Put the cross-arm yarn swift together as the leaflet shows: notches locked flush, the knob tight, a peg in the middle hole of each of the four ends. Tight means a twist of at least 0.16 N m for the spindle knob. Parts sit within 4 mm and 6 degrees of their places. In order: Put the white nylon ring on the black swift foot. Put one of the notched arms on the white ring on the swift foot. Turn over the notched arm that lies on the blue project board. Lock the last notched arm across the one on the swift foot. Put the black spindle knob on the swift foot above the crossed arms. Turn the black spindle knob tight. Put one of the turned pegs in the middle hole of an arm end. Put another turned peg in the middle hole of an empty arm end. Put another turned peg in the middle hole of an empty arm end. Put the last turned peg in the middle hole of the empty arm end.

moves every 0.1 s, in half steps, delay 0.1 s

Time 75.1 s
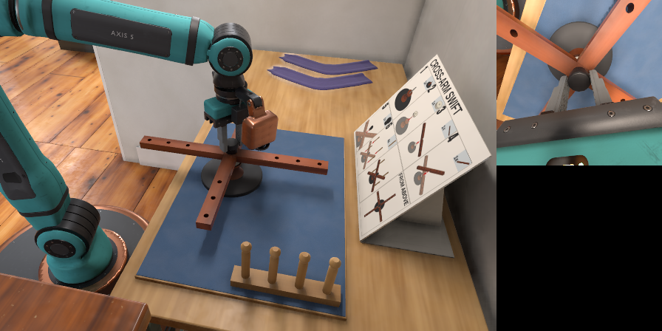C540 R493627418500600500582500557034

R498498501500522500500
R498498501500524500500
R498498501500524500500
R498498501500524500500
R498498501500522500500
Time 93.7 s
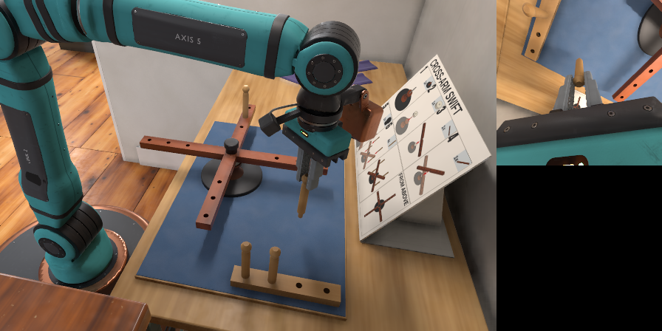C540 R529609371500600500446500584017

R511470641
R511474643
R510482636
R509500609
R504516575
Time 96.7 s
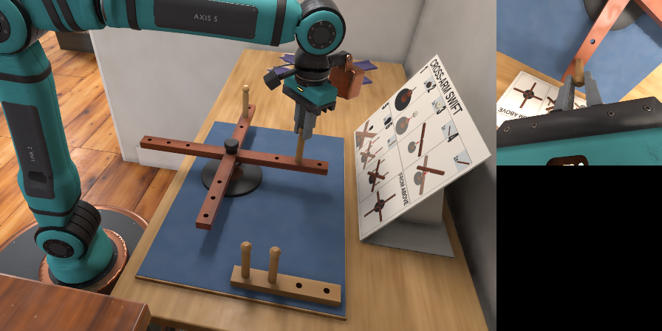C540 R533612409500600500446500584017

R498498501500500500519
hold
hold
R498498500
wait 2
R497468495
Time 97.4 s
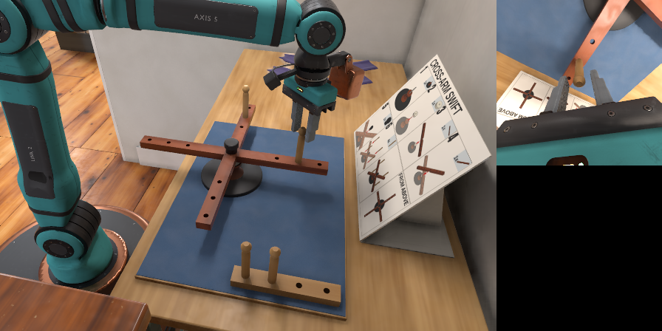C540 R533612410500600500446500584036

R494442484
R484444449
R472468411
R467494383
R463508372
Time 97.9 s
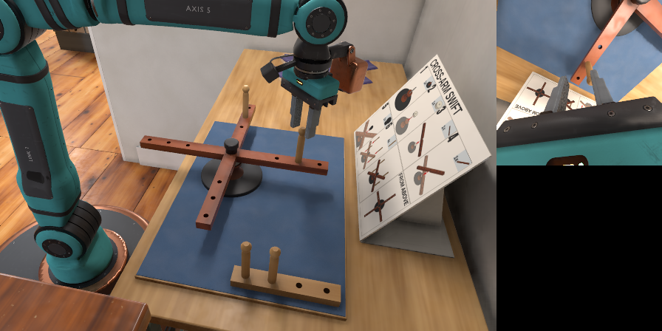C540 R530605400500600500446500584036

R462516369
R462520367
R462522367
R462520367
R462522369
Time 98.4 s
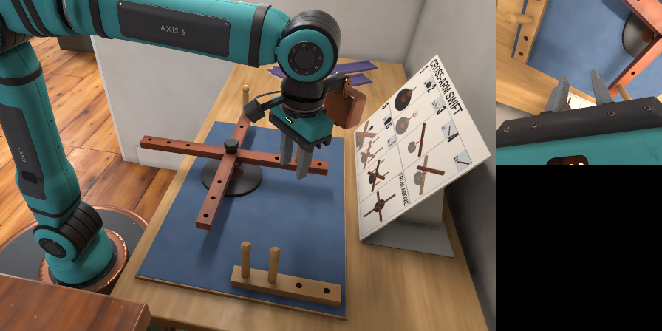C540 R523609373500600501446499584036

R462522369
R464526370
R464532376
R473540407
R481544442
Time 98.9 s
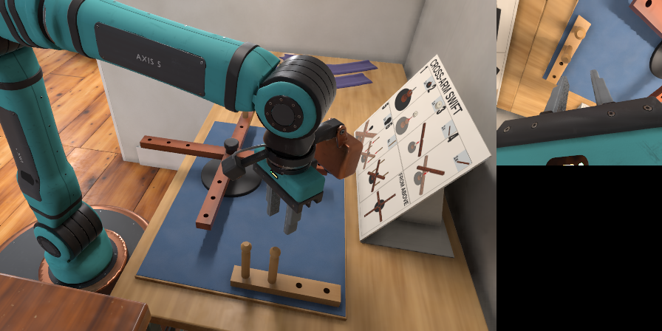C540 R516614346500600501446499584036

R492532475
R496518493
hold
hold
hold
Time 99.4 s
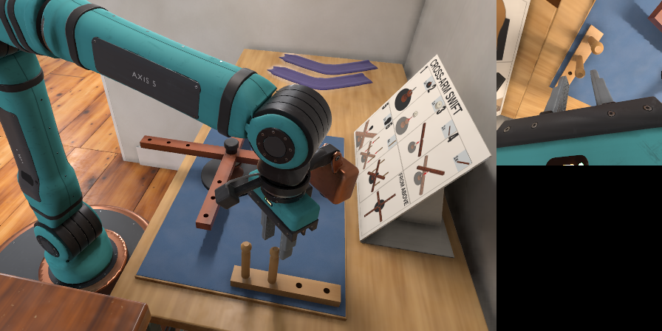C540 R514620340500600500446500584036

hold
hold
hold
R499496504
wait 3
R497516503
R497534503
R497542503500498500500
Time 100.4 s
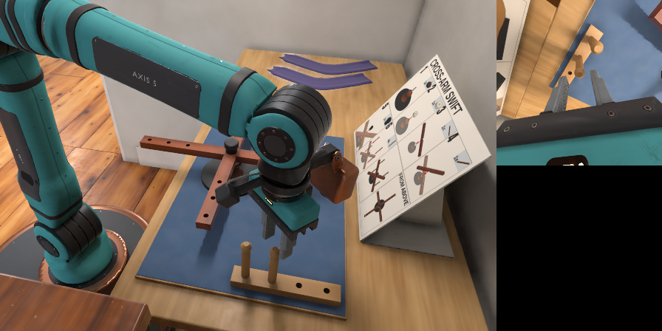C540 R514620341500600500446500584036

R498536501
R498522501
hold
hold
R500498502498500500473
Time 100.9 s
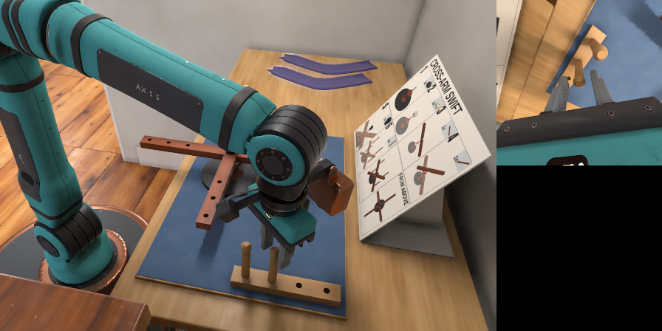C540 R514627341500600500445500584036

hold
hold
hold
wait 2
R498470501
R495438505
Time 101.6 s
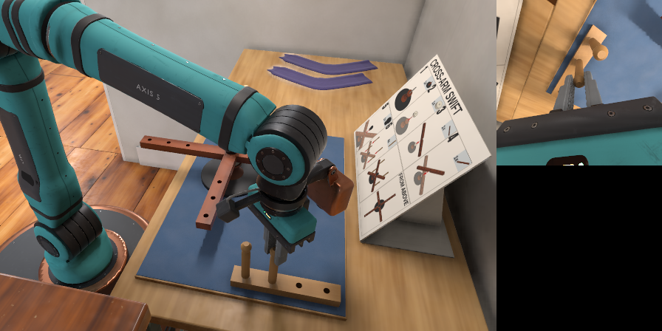C540 R514627341500600500445500584017

R485406519
R472394539
R452410569
R434434593
R422462609
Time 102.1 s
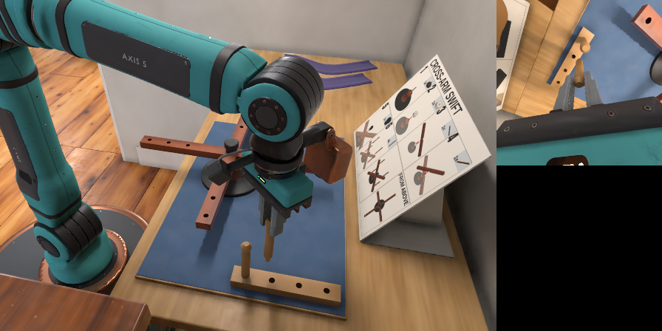C540 R511611346500600499445501584017

R418478616
R418486618
R417490620
R415490619
R416490618
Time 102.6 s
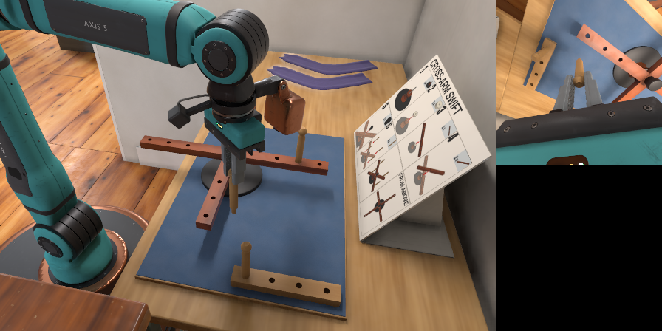C540 R494606370500600499445501584017

R416490618
R416490618
R416490618
R416490618
R416490618
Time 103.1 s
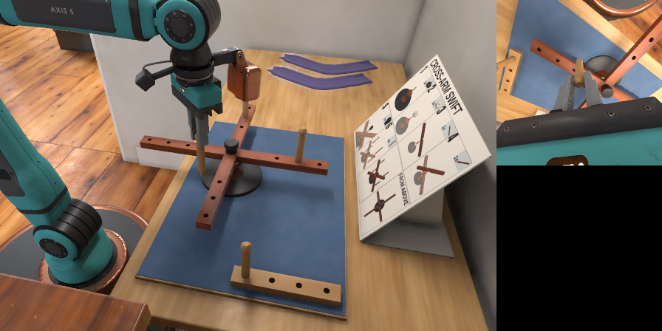C540 R477604394500600499445501584017

R416492618
R416494618
R421500613
R437514590
R456526561
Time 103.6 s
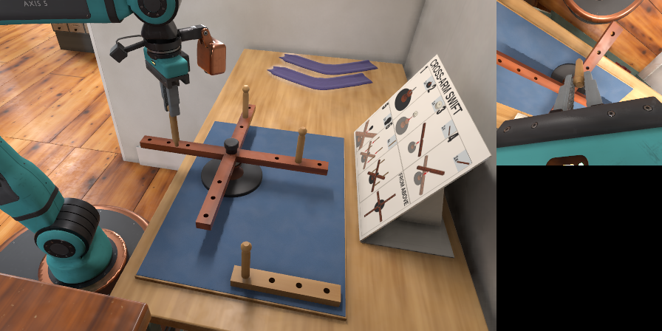C540 R460603419500600498445502584017

R478524532
R490514514
hold
hold
hold
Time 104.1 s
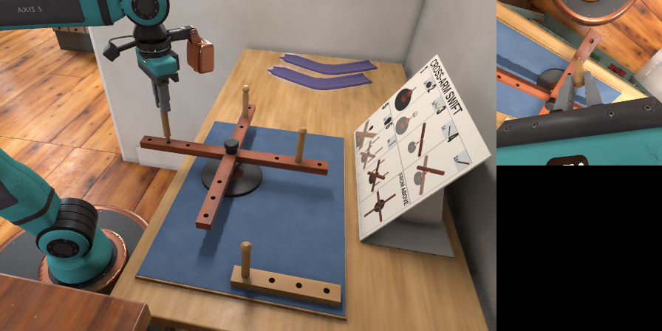C540 R454607427500600500445500584017

hold
hold
R499500498
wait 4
R500502502
R500506502
R500510502
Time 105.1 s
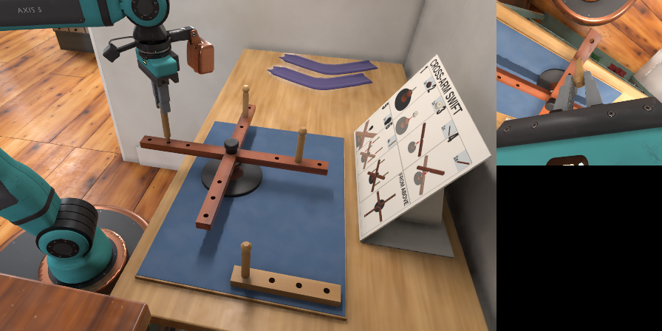C540 R454607426500600500445500584017

R500512502
R498512501
R498510500
R498510500
R500510500
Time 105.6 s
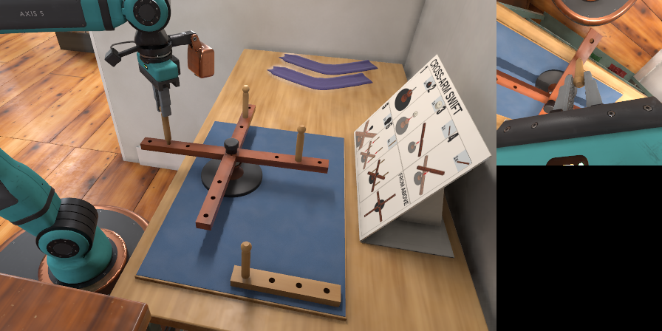C540 R454610427500600500445500584017

R500512500
R500510500
R498508500
hold
hold
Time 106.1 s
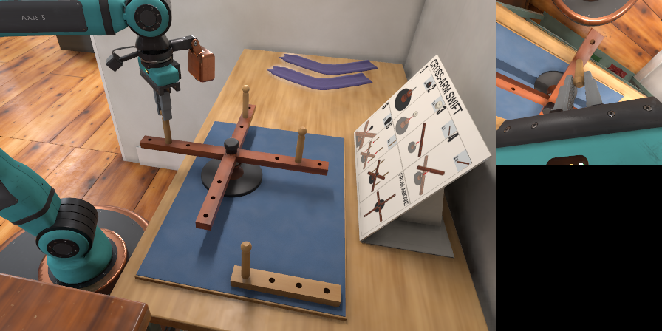C540 R455612427500600500445500584017

hold
R500498502500500500519
hold
hold
R498498500
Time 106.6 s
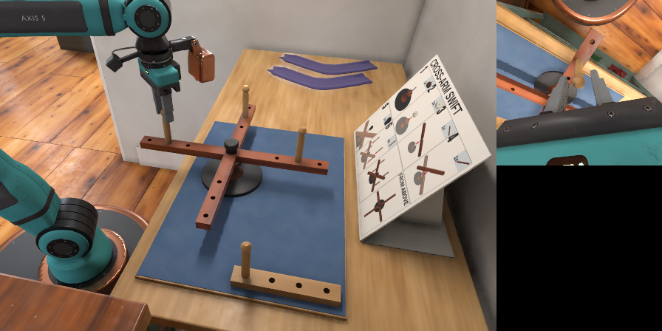C540 R455613427500600500445500584036

hold
hold
hold
R501468496
R508442485
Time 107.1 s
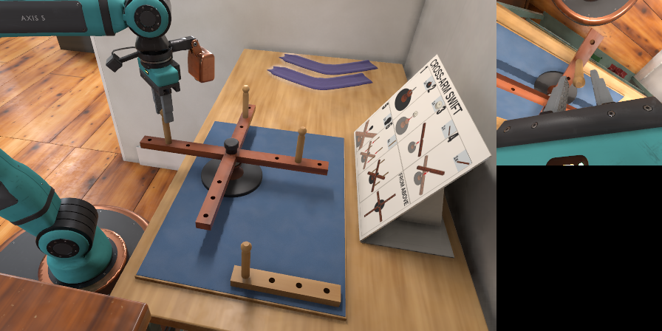C540 R454612427500600500445500584036

R526442453
R545466418
R559492393
R566506382
R568512379
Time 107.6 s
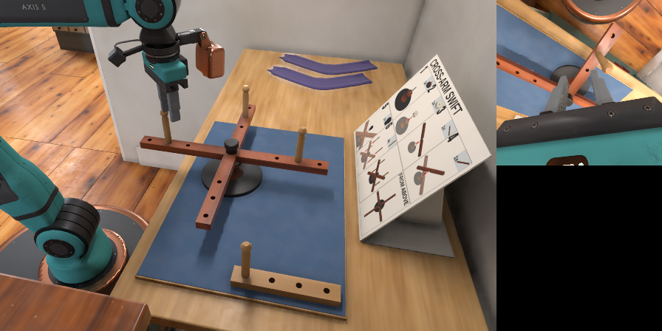C540 R462605413500600500445500584036

R567516378
R567516378
R567516378
R567516378
R567516378
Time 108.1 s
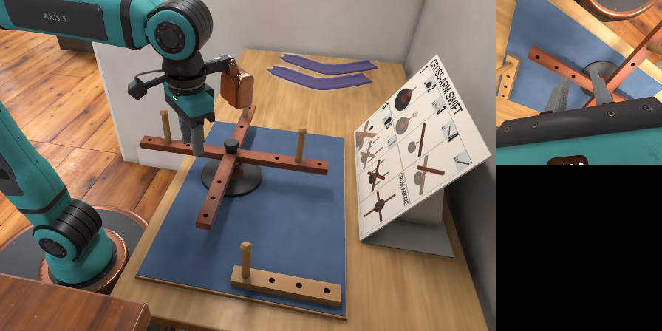C540 R477608388500600501445499584036

R567516378
R567516378
R567516378
R567516378
R566520380
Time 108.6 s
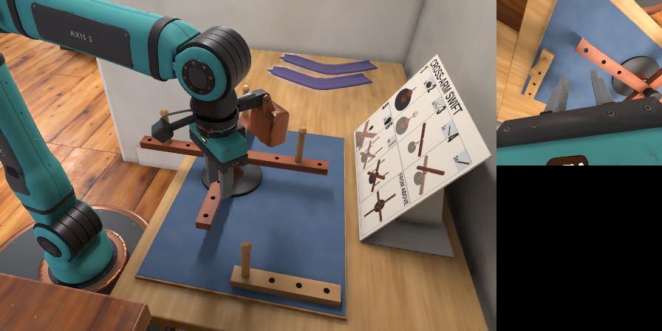C540 R491611363500600500445500584036

R563526386
R548536413
R530542445
R510534476
hold
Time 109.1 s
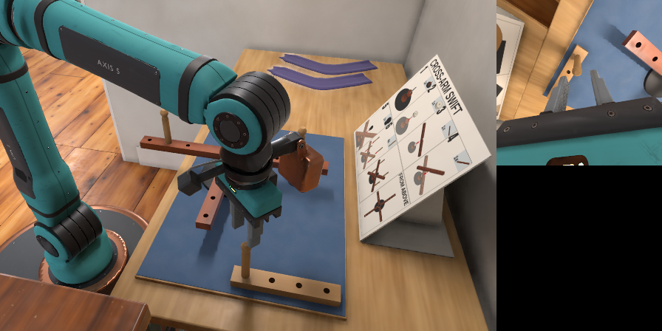C540 R501618344500600500445500584036

R500504500
hold
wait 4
R497496503
hold
hold
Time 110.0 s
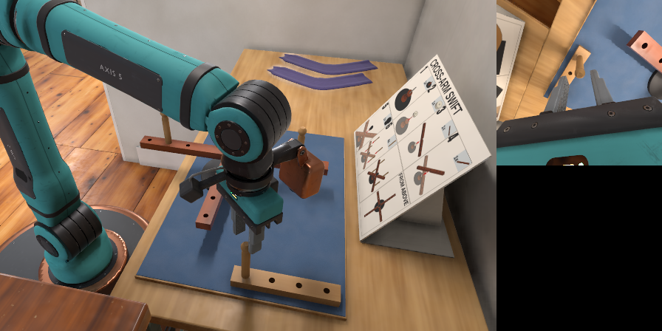C540 R502620343500600500445500584036

R498516501
R498534501
R498542501
R499536504
R497520503
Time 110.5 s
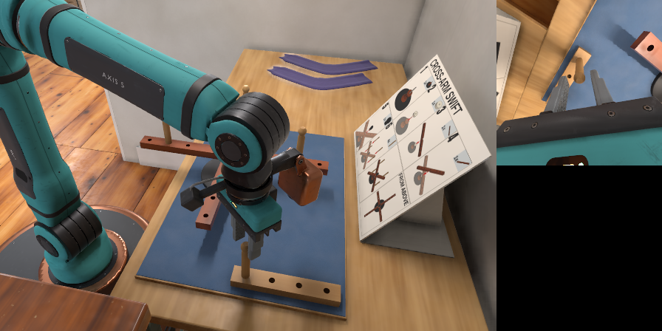C540 R502625343500600500445500584036

R500508502
hold
R498498501500500500473
R498498501
hold
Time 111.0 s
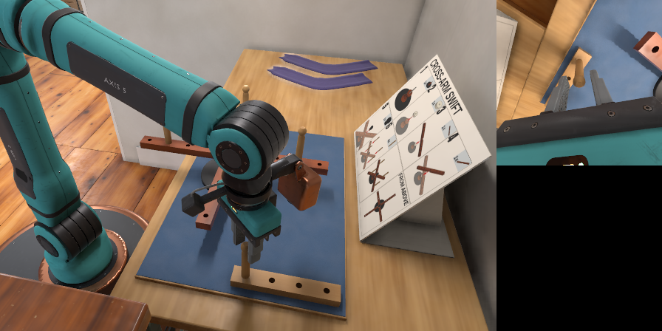C540 R502627343500600500445500584025

hold
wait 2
R498474501
R497450505
R488424524
R476416548
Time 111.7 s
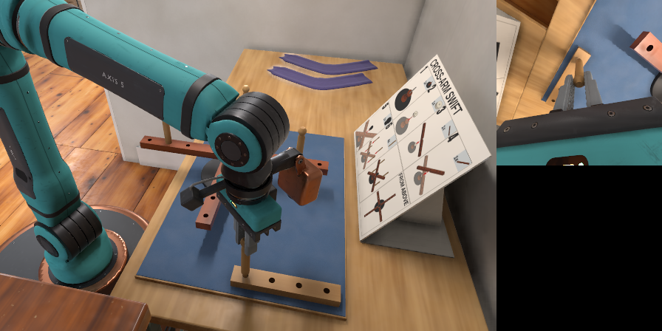C540 R502623344500600500445500584017

R463424575
R453436593
R447448607
R446454610
R446460610
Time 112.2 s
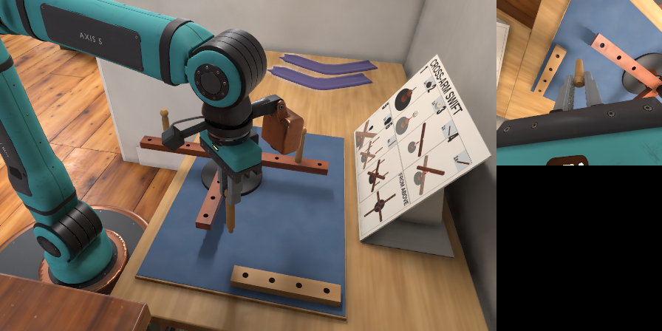C540 R494609361500600499445501584017

R447470607
R459490583
R472510555
R485516527
hold
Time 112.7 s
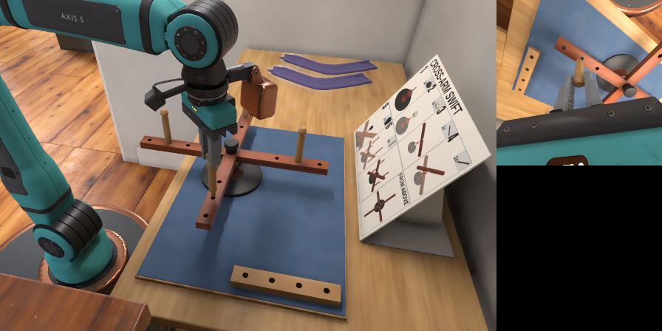C540 R485606378500600499445501584017

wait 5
R498498500
hold
hold
R498500500
R500504500
R500508500
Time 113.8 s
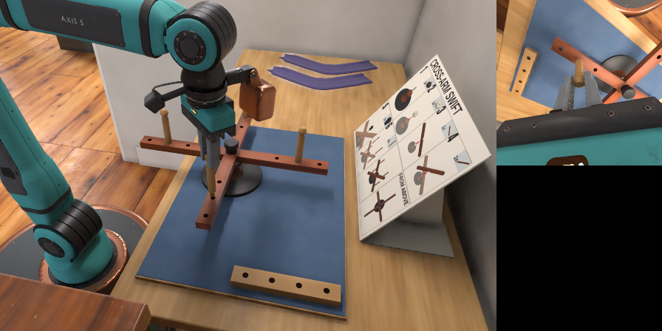C540 R485607379500600500445500584017

R500510500
R498510500
R498510501
R498512501
R498512501
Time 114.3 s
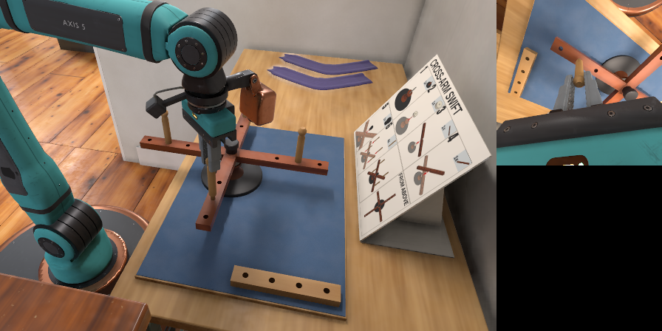C540 R485609379500600500445500584017

R498512500
R498510500
R498508500
hold
hold
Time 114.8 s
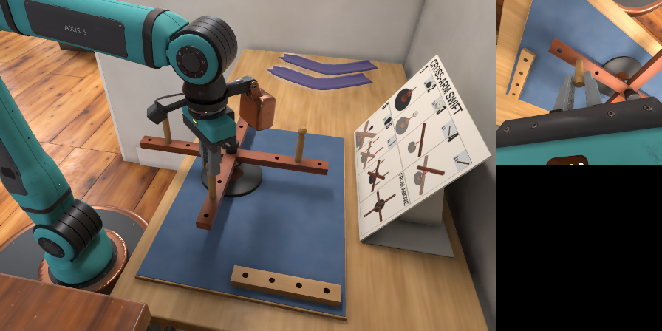C540 R485612379500600500445500584017

hold
hold
hold
R498498501500500500519
hold
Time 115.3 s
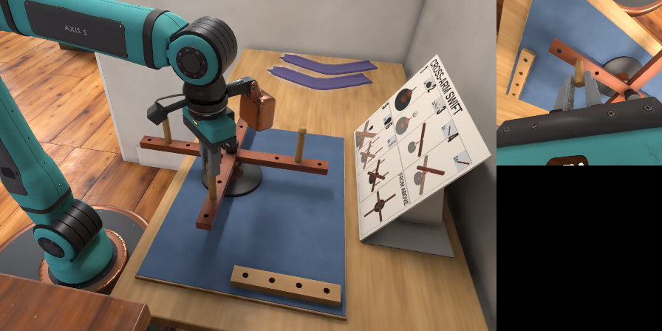C540 R485612379500600500445500584017

hold
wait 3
R498464500500500500540
R496430501500500500540
R482396506500500498540
R464384512500500500540
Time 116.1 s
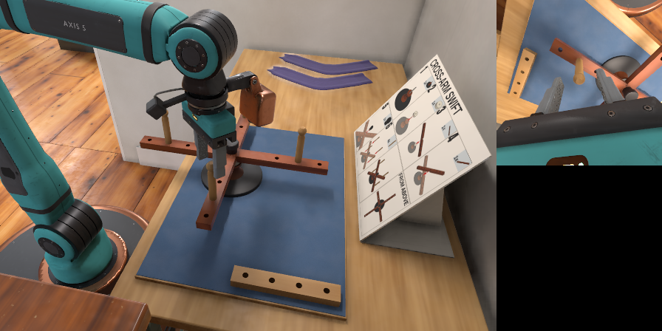C540 R485608379500600500445500584066

R449394516500500500533
R444414519
R457448514
hold
hold
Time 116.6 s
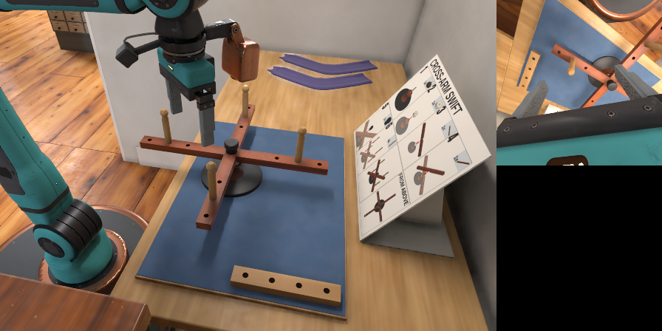C540 R476588382500600500445500584110

hold
hold
hold
hold
hold
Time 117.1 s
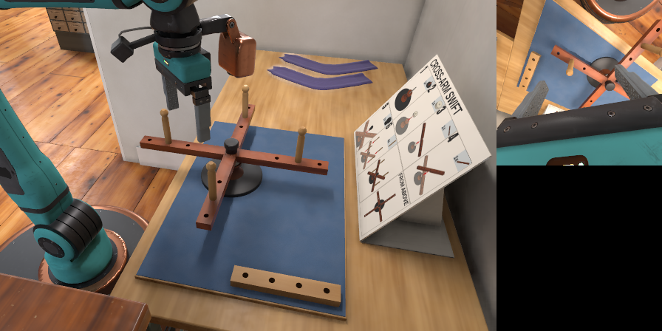C540 R475587382500600500445500584110

hold
hold
hold
hold
